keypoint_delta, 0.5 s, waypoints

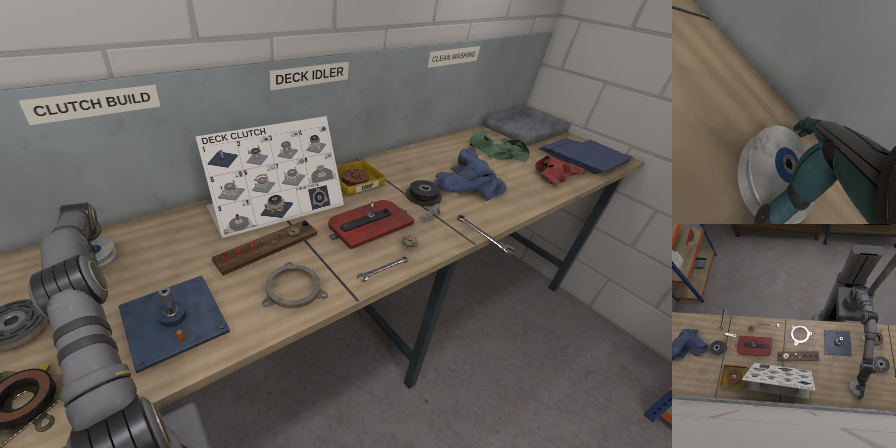R -626 723 765, 0 100 0, -56 0 83, 81, tips 13 -31 89, 18 110 90, 3 110 91. Base. Camera 735, 3 61 79, 100 -5 0

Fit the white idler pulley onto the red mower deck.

R504496494499500498500501498t500500501i500500500m500499500 B500500500
